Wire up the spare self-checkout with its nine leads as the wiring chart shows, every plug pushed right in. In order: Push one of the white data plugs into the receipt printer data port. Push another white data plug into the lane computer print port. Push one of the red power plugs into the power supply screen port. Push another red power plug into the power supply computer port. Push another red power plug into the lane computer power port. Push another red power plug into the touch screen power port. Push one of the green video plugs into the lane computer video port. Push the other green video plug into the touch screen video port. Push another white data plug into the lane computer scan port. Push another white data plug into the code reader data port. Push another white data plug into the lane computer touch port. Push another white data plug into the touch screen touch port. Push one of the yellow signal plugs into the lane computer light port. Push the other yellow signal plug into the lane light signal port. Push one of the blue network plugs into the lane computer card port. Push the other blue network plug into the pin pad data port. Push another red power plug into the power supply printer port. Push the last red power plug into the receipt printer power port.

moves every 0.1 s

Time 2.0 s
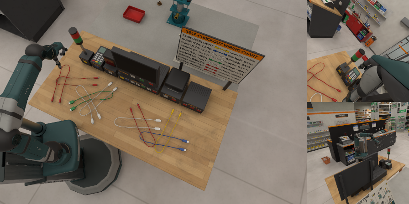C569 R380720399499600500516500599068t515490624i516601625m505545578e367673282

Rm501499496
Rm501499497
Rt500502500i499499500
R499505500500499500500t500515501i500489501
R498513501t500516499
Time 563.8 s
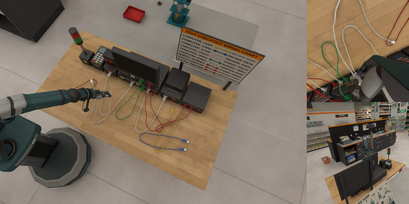C569 R438773366596525510474584548005t519532608i518558608m507545563e329690310

R499524506488497516500t500512493
R500524506488496516500t499510494i503486491m500500499
R499524506488496515500t499506496i502490494
R499525506489496515500t499505496
R499525506489497515500
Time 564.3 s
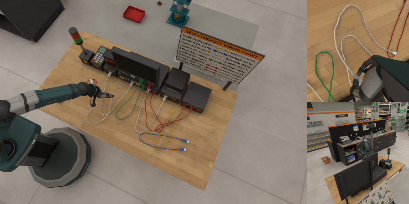C569 R437787369585552508448581528005t518532607i519558608m507545562e338700316

R500524506489496516500
R500524507489496515500m500500501
R501524512491497513500
R502523519493497510500
R503519524496498506500
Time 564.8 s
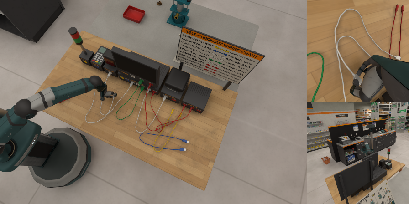C569 R437800375571571503429570512005t518532607i519558608m507545563e348719325

R504514525
R503511518
R502509510
R501505504
hold
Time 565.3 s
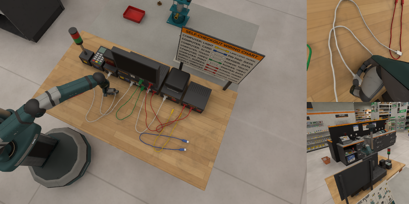C569 R438805382570571503429569512005t518532607i519558608m507545563e351731330

R500500500500500500500
hold
hold
Rt500503498i501492496
Rt500501499i500497498
Rt500499500i500501500
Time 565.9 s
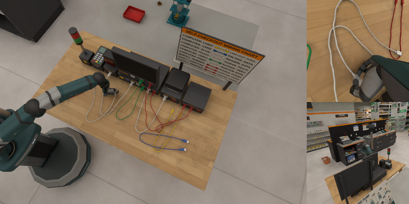C569 R438805382570572503429569512005t518531608i519558608m507545563e351731330

Rt500496500i500503500
Rt500495500i500505500
Rt499491500i499512499m500499505
Rt499495499i498513499m500499506
Rt499499499i498513500m500500506
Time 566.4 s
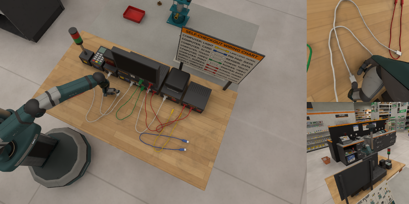C569 R438804382570571503429569512016t518523608i519564606m507544567e351731330

Ri497511501m499500506
Rm499499505
Ri497509503m500499504
hold
R500502500m500500501
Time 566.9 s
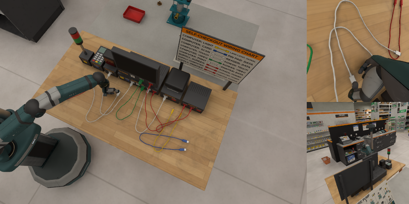C569 R438804382570572503429569512016t517525607i517569607m506543574e351731330

R500495500i498507503
R500485500
R501469500
R501459499i501495499
R500463498i501493499
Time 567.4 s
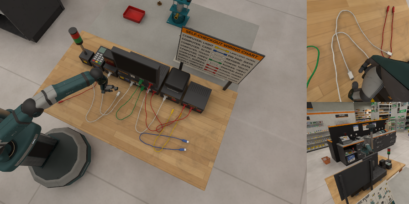C569 R438791382570571503429569512019t517525607i516573609m506543574e350728330

R500474499
R500487499i501497499
Ri500499499
hold
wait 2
Rt500498504i499504506
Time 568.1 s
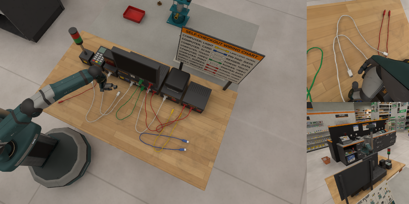C569 R438786382570571503429569512016t517525607i517569608m506543574e350726329

Rt501489513i498515515
Rt500475517i498528516
Rt498469512i499531509
Rt500473504
Rt498485500i501509499
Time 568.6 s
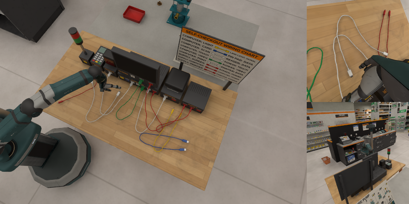C569 R438786382570571503429569512067t517491624i515605624m506543574e350726329

hold
hold
R500500500501504499500t499509501i500495501
R499501500502507499500t500516501i500489501
R498501500504511499500i500486501
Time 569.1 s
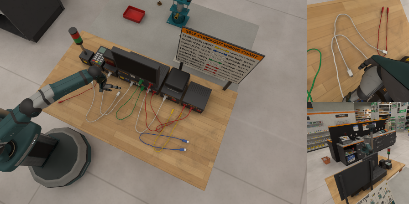C569 R438786382571571499430570518056t515499625i515597625m506543574e349725329

R498501499505515498500t500512500i500486500
R498501499506518498500t500512500i500487500
R498501499506518498500t500514500i500487500
R498502500507518499500t500513500i500487500
R499502500507519499500t500511500i500488500
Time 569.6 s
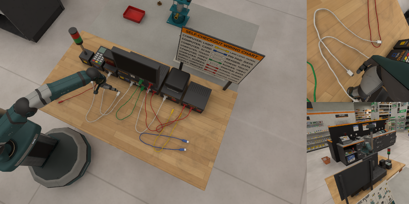C569 R437787381570570485443568546027t515518624i515577625m506543574e347720328

R499502500507519499500t500509500i500490500
R499501499508518499500t500499500i500498500
R499501499508518499500t500504499i500494499m500500498
R499501499508518499500t500499500i500499500m500500501
R499501499508517499500t500506499i500494499m500500499
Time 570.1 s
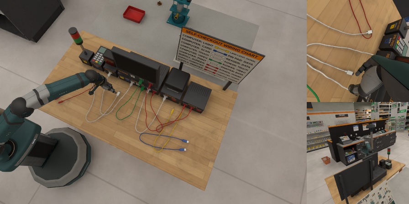C569 R437788380564572472463560571018t515523624i516569625m506543573e345716326

R499501499508517499500t500502500i500500501m500500501
R499501499509518500500t500503500i500497500
R499501499509518500500t500498500i500502500
R499501499509517500500t500504499i500496499
R499501498509517500500t499500500i499501500
